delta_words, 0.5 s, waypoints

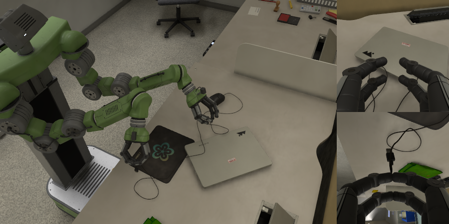R -175 936 582, -12 73 -67, 98 -1 -18, 0, tips 18 -6 132, 18 5 132, -18 5 132, -18 -6 132. L 145 954 822, 58 58 -58, -71 0 -70, 20, tips 18 18 146, 18 -18 147, -18 -18 146, -18 19 147. Camera 1075, -4 74 67, 100 5 0

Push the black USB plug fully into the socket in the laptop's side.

R left 25 down 37 away 19 ccw 4 open 1t500506496i500489493m500489493r500511492 L right 0 open 1i500500499m500500500r500500500
